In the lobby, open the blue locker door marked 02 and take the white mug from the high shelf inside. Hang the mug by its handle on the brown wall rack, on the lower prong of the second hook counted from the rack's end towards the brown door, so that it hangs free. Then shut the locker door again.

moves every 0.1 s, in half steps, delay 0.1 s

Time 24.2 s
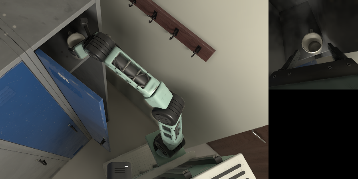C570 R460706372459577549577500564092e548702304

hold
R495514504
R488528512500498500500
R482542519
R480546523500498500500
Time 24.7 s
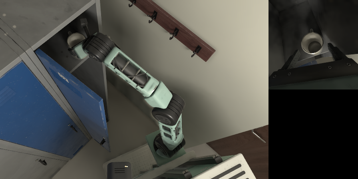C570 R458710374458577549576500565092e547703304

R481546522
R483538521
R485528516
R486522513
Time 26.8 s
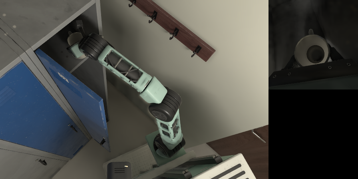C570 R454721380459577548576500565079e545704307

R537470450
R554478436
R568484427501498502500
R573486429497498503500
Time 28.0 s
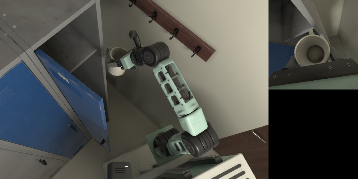C570 R501715361437574525566533567079e575698274

R545506565503510536500
R525508570509514533500
R513510571513516534500
R507510569512518532500
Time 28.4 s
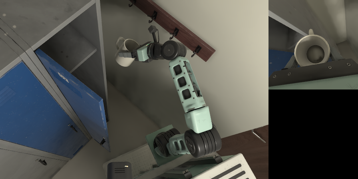C570 R508717375424556534562546564079e576698274

R508510565515518533500
R511510557515518533500
R517510547515516533500
R523510536515516533500
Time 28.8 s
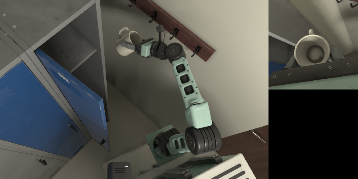C570 R510720388419534548559553561079e577698276

R528510527517516532500
R532510518517516532500
R538510511517516532500
R543508507517514532500
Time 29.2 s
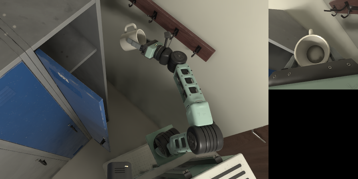C570 R517723393420510560553559561079e579698275

R547508501517514532500
R550508495518514534500
R553510491519516533500
R554510488519514533500
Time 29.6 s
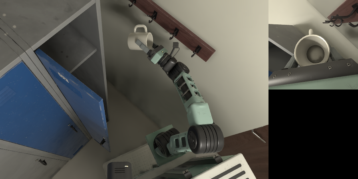C570 R527725392428485567546562564079e578698276

R554510488519514531500
R554508488517514532500
R550508488516514530500
R543506489516512526500
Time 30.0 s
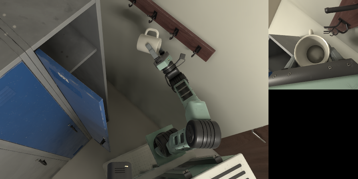C570 R539728390441462571539564567079e576698281

R525502493509506516500
hold
R498494496502498504500
hold
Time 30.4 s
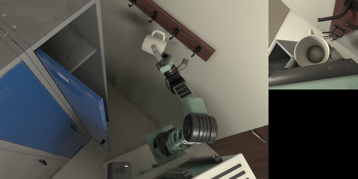C570 R542729390445456571537564568079e574697284

hold
hold
R511510499504500500500
R523528503504502500500
R536548506504504500500
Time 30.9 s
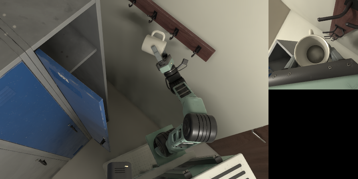C570 R544731390445455570537563569079e572698289

R540552506506504499500
R540548510
R537538514504502500500
R528526514
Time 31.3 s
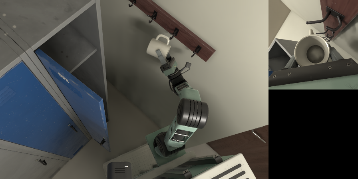C570 R552741392446453570539560570079e567700304

R523518512
R511506506
hold
hold
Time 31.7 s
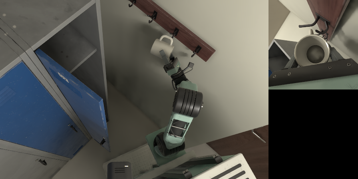C570 R556745394446453570539560570079e566701310

hold
hold
hold
R497494497
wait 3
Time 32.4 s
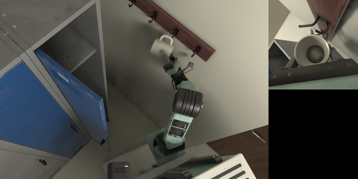C570 R555745394447453570539560570079e566701310

R501494497
R504494500
R508496503
R509496505
R509496505
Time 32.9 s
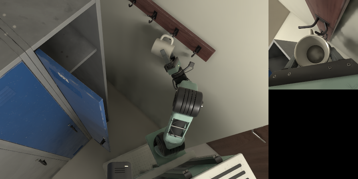C570 R557744396447453570539560570079e566702311

R506496504
R506498504
R507500506
R507500506
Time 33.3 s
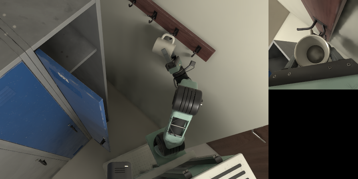C570 R558745397447453570539560570079e566702313

R507500506
R506500504
R506502504502500499500
R505504502503502492500
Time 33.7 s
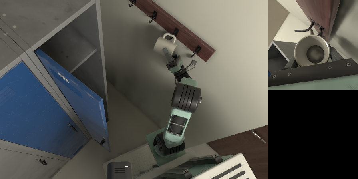C570 R560746398446453570539560570079e566703316

R505504502503502488500
R507504501503502483500
R505506502503502483500
R506506499503504483500
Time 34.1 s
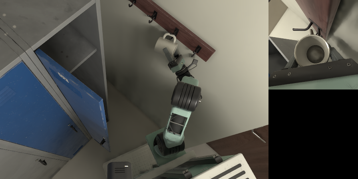C570 R561748400442458570547554570079e566704317

R506506499503504483500
R506506499502506481500
R506506499502506481500
R504506500502506481500
